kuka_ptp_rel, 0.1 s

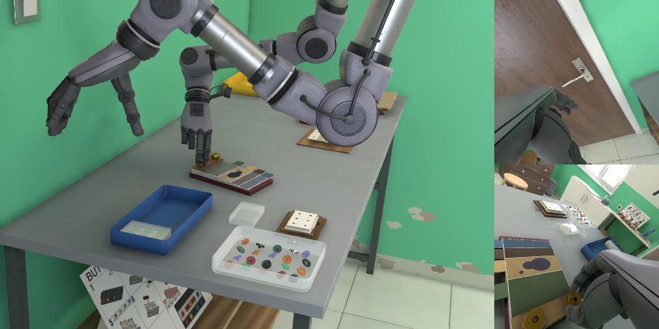R joints 9 18 70 55 -89 -107, 382 -322 53, 1 0 -100, -12 99 0, 17, tips 15 31 124, 22 63 125, 5 63 125, -12 42 56, -28 40 51. L joints 11 5 116 4 -89 2, 506 290 318, 0 0 -100, -100 0 0, 96, tips 15 12 123, 26 -105 124, 5 -106 125, -16 -106 122, -40 -102 103. Torso joints 742. Base. Camera 296 1235 626, -2 -94 -35, -100 -1 6

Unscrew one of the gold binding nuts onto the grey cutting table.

R: PTP_REL {A1 -0.05, A2 0.05, A3 0.42, A4 0.05, A5 -0.21, A6 0.29}
R: GRIP(2.7)
